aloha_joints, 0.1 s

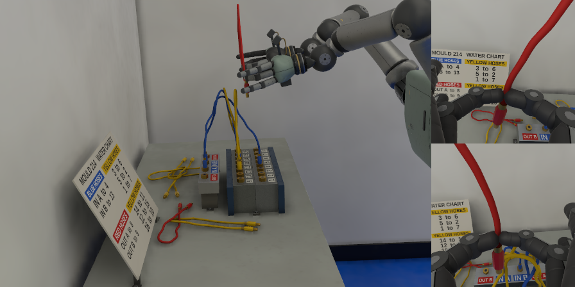R joints 148 38 -120 119 -58 -34 -106, 664 -174 456, 98 0 -19, 0 -100 0, 0, tips 0 -14 131, 23 78 145, 0 3 132, -23 77 146. L joints 149 15 -118 110 -64 -29 -87, 662 51 459, 98 1 -19, 0 -100 0, 0, tips 0 11 129, 23 -78 145, 0 -6 131, -23 -77 145. Torso joints 621. Base. Camera 673 1546 726, 5 -95 -30, -100 -4 -5
[2.603, 0.263, -2.068, 1.919, -1.122, -0.509, -1.516, 0.00, 0.000, 0.011, 0.129, 0.023, -0.078, 0.145, 0.000, -0.006, 0.131, -0.023, -0.077, 0.145, 2.585, 0.667, -2.087, 2.070, -1.007, -0.598, -1.845, 0.00, 0.000, -0.014, 0.131, 0.023, 0.078, 0.145, 0.000, 0.003, 0.132, -0.023, 0.077, 0.146, 0.621, 0.000, 0.000, 0.000]

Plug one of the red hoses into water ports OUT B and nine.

[2.601, 0.263, -2.069, 1.916, -1.120, -0.510, -1.517, 0.00, 0.000, 0.001, 0.123, 0.023, -0.078, 0.145, 0.000, 0.008, 0.122, -0.023, -0.077, 0.145, 2.582, 0.666, -2.088, 2.067, -1.004, -0.598, -1.847, 0.00, 0.000, -0.002, 0.123, 0.023, 0.078, 0.145, 0.000, -0.013, 0.121, -0.023, 0.077, 0.146, 0.621, 0.000, 0.000, 0.000]
